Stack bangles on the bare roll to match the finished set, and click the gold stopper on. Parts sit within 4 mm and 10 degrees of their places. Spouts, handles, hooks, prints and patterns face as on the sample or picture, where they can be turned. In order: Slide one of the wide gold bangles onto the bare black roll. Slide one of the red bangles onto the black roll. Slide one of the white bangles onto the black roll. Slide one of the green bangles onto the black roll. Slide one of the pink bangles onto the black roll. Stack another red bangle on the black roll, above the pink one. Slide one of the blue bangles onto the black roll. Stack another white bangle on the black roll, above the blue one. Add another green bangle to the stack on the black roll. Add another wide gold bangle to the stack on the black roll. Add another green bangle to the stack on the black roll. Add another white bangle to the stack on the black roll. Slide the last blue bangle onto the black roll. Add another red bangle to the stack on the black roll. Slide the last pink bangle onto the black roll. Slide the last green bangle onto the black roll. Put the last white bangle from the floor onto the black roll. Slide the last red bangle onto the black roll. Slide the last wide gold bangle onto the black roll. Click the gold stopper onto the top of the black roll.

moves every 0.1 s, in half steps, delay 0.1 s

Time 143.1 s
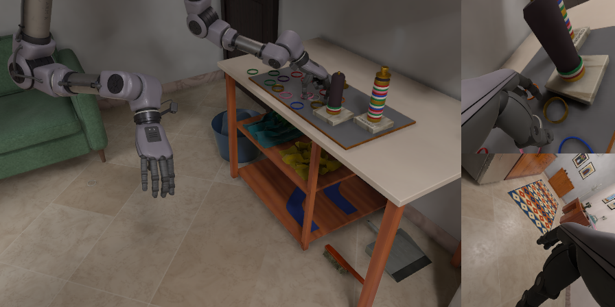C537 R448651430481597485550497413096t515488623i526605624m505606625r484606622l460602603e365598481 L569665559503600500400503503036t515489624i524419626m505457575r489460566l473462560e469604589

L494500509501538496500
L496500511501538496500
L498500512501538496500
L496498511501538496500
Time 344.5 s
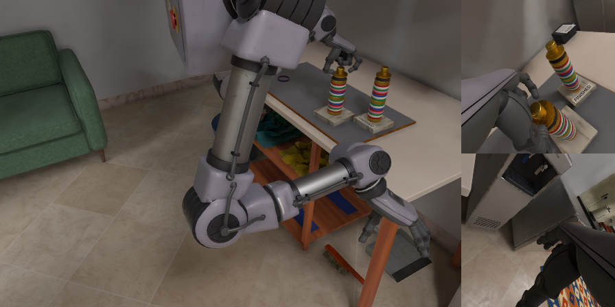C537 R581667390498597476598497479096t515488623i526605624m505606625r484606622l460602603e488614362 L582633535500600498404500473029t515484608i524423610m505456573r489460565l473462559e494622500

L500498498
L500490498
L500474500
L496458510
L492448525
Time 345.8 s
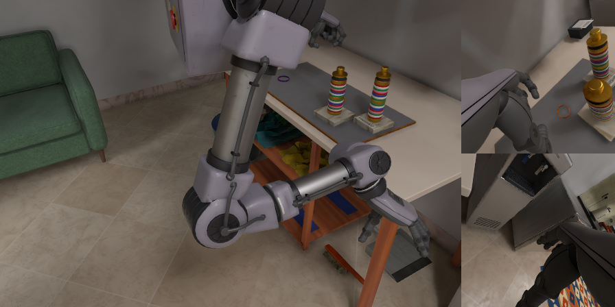C537 R581667390498597476598497479096t515488623i526605624m505606625r484606622l460602603e488614362 L573621561500600498404499473029t515484608i524423610m505457574r489460566l473463559e475604548

L500500502
hold
hold
hold
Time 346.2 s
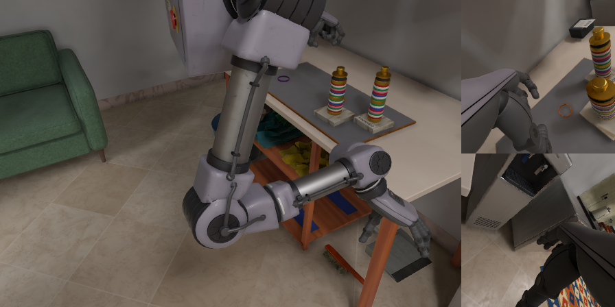C537 R581667390498597476598497479096t515488623i526605624m505606625r484606622l460602603e488614362 L573621562500600498404500473029t515484608i524423610m505457574r489460566l473463559e472601551

hold
L498502502
hold
hold
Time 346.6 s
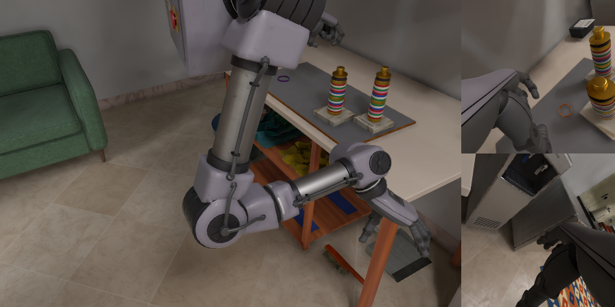C537 R581667390498597476598497479096t515488623i526605624m505606625r484606622l460602603e488614363 L573621563500600498404500473029t515484608i524423610m505457574r489460566l473463559e472601551

hold
hold
hold
hold
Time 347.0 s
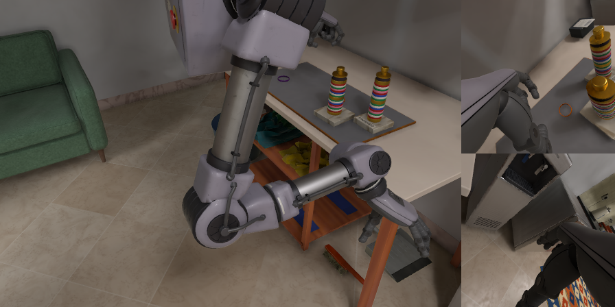C537 R581667390498597476598497479096t515488623i526605624m505606625r484606622l460602603e488614363 L573621563500600498404500473029t515484608i524423610m505457574r489460566l473463559e472600552

hold
hold
hold
hold
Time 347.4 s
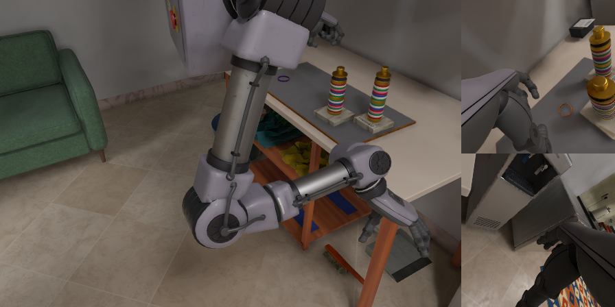C537 R581667390498597476598497479096t515488623i526605624m505606625r484606622l460602603e488614362 L573621563500600498404500473029t515484608i524423610m505457574r489460566l473463559e472600552

done
